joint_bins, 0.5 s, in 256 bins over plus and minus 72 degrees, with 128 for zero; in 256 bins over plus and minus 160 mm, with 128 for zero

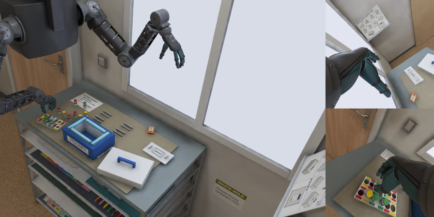R joints 26 42 -118 120 8 -35 7, -22 -40 88, -10 -2 -99, -23 97 0, 28, tips 15 25 124, 24 69 126, 6 68 125, -10 40 62. L joints 37 18 7 114 19 -115 1, 546 342 525, 0 0 -100, -100 0 0, 96, tips 15 12 123, 21 -106 124, 4 -106 125, -13 -107 122. Torso joints 681. Base. Camera 1332 -798 1270, -45 66 -60, 77 63 11

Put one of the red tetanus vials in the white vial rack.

117 110 135 119 117 116 131 74 128 128 128 128 128 128 128 128 128 128 128 130 128 128 128 128 128 128 128 255 128 128 128 128 128 128 128 128 128 128 128 128 128 128 128 128
